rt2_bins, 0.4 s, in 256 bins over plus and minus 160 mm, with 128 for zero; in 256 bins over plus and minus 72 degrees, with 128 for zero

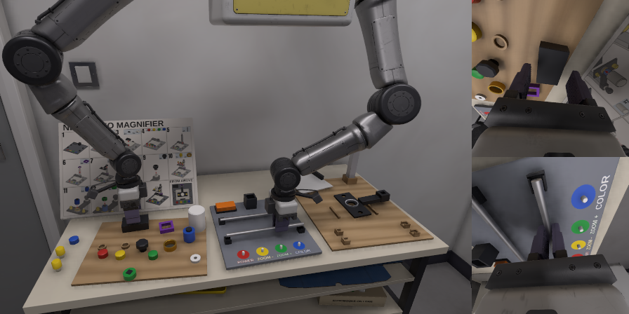R -69 -23 49, 0 0 -100, -100 2 0, 10. L 86 400 61, 0 -1 -100, 100 1 0, 63. Base. Camera -713 288 584, 88 -24 -41, -25 -97 1

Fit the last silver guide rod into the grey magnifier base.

0 129 127 116 128 128 128 237 128 128 128 128 128 128 85 128 128 128
